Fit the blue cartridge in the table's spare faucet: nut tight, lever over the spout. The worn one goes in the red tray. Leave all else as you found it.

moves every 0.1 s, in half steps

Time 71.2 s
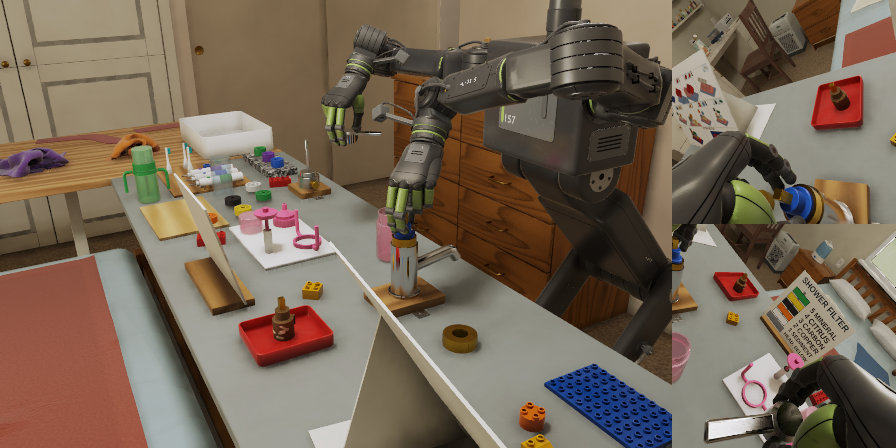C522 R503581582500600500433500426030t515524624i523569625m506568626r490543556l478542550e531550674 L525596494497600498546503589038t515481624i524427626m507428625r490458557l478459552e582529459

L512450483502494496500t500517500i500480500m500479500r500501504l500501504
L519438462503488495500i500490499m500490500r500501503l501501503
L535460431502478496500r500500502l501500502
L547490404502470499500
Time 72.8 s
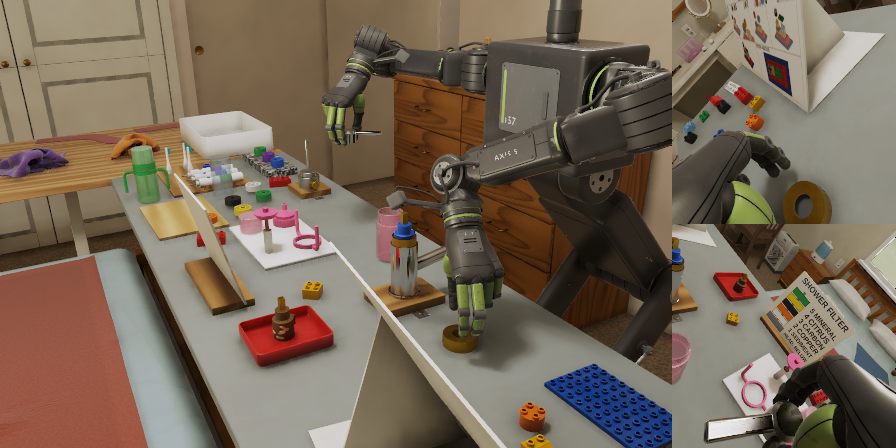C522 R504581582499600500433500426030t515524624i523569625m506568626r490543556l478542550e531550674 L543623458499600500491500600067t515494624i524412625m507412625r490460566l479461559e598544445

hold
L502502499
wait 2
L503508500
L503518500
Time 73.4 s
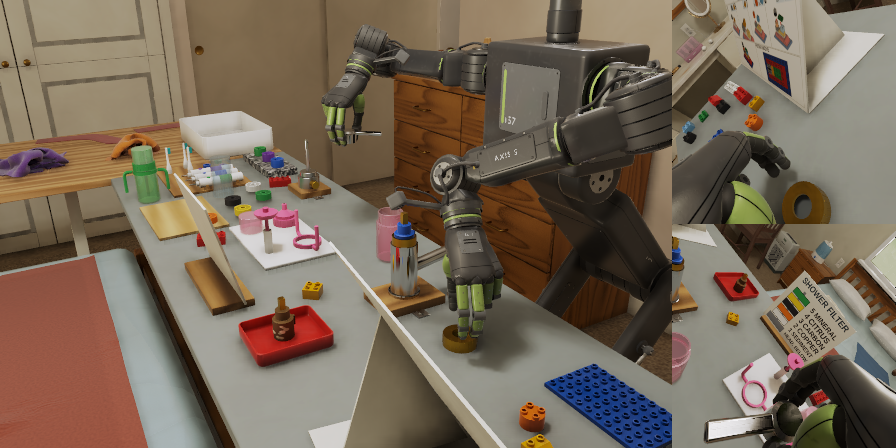C522 R503581582500600500433500426030t515524624i523569625m506568626r490543556l478542550e531550674 L543623457499600500491500600067t515494624i524412625m507412625r490460566l479461559e598544445

L503530500
L501534502
L501532502
L503522500500500500500
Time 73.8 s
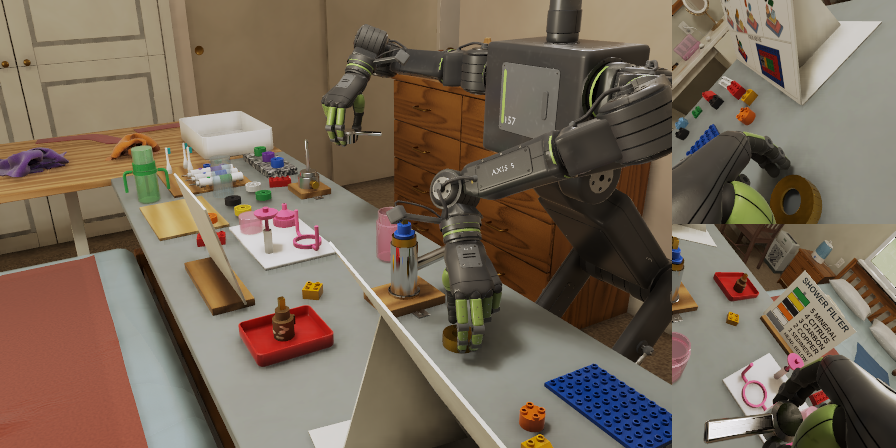C522 R503581582500600500433500426030t515524624i523569625m506568626r490543556l478542550e531550674 L543630458499600500491500600067t515494624i524412625m507412625r490460566l479461559e597548445

L503512500
hold
hold
Lt500494500i500507500m500505500
hold
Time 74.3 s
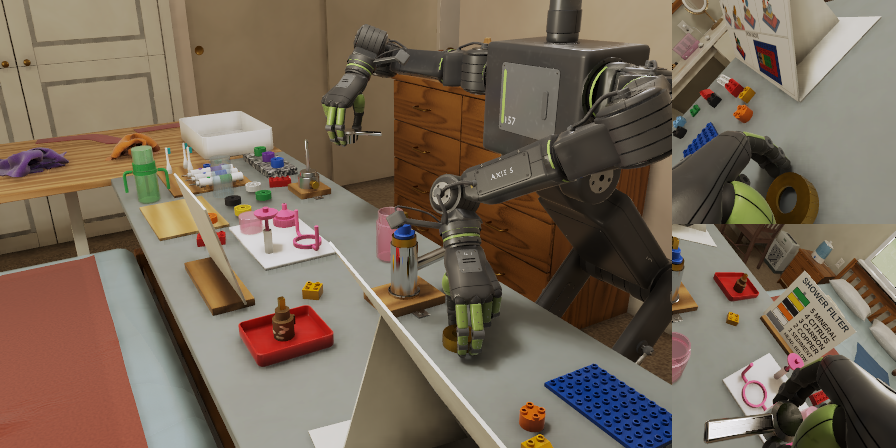C522 R503581582500600500433500426030t515524624i523569625m506568626r490543556l478542550e531550674 L543631458500600500491500600065t515493624i524413625m507413625r490460566l479461559e596548445

L501502502m500505500
Lt500495500i500506500m500505500
Lt500496500i500505500m500505500
Lt500496500i500505500m500505500
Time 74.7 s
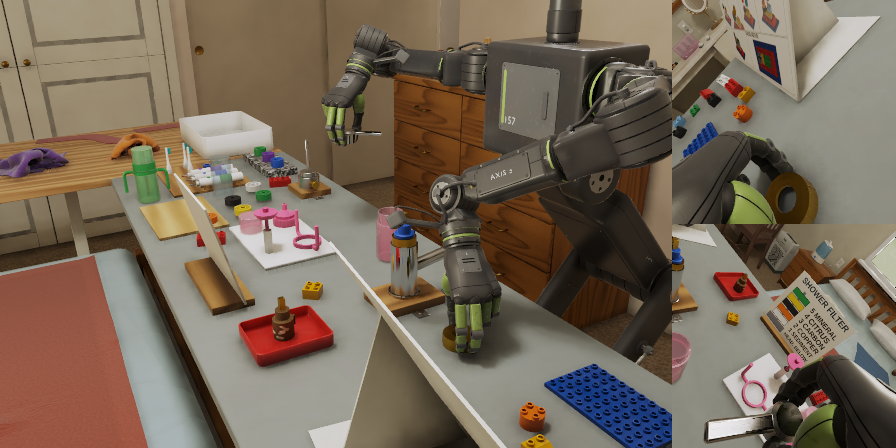C522 R503581582500600500433500426030t515524624i523569625m506568626r490543556l478542550e531550674 L543631458500600500491500600051t515486624i524421625m507420625r490460566l479461559e596549445

Lt500501500i499500500m500505500
Lt501500500m499500500
Lt501488499i499505500m500504499r500500499l500500499
Lt502475496i499512499m500509498r500500497l500500497
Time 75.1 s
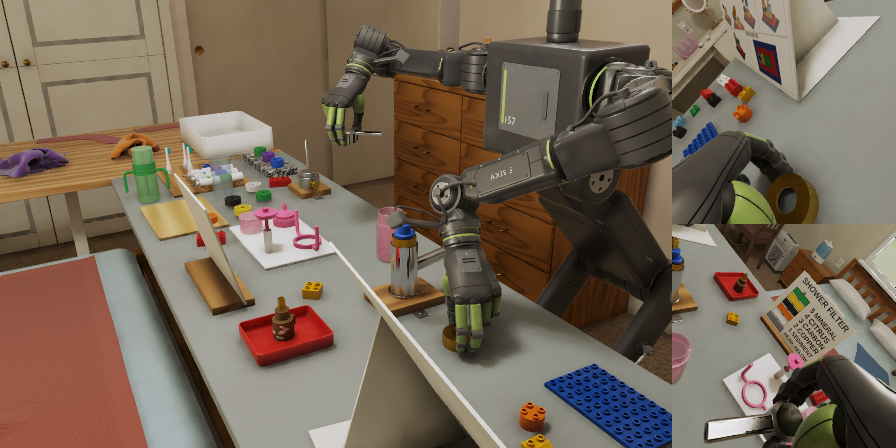C522 R503581582500600500433500426030t515524624i523569625m506568626r490543556l478542550e531550674 L543631458500600500491500600048t515485624i523422625m506422625r490460566l479461559e596549445

L503500500t502467492i499516497m500515496
L503490500i499516497r500500497
L502476499500498500500t502468492i498518496m500517495r500500497l501499498
L500452500500492500500t502469492l501499498e501472502
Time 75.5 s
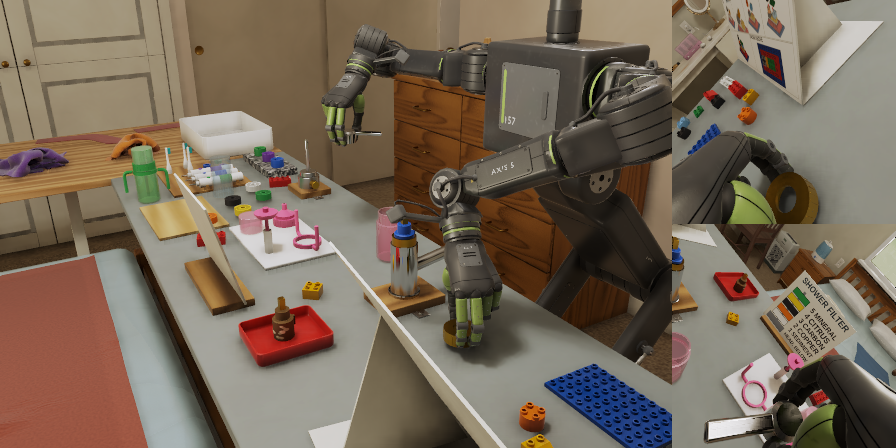C522 R503581582500600500433500426030t515524624i523569625m506568626r490543556l478542550e531550674 L543627458500600500489500599046t515484624i524423625m506423625r490460562l479460556e597547445

L500428503500488500500r500500497l501499498e504458502
L499408506500482500500r500499497l500500498e505452503
L501398504500478500500e505454506
L501390504500478500500i498517497r500499497l500500498e503448510
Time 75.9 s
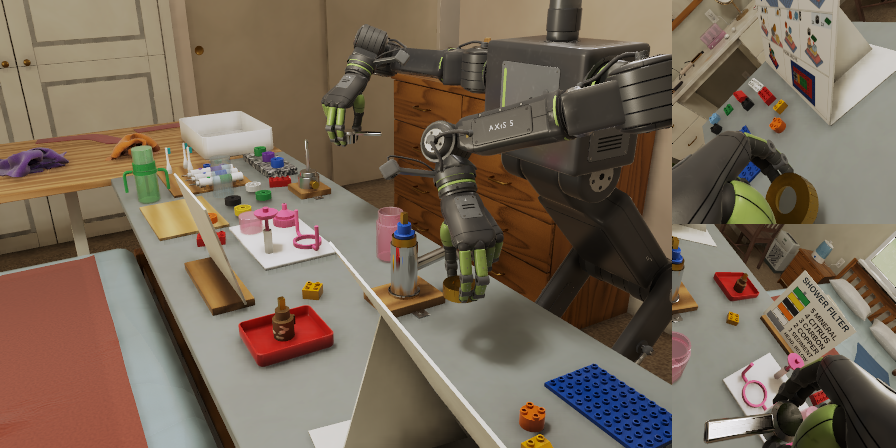C522 R504581582500600500433500426030t515524624i523569625m506568626r490543556l478542550e531550674 L543606459499600500476500597046t515484624i524423625m507423625r490459559l478460554e598538446

L498390507500476500500e496430521
L490398523500474500500e481410540
L481412543499474498500t503468491r500499499l500499499e465408559
L468444569499476498500e443428573
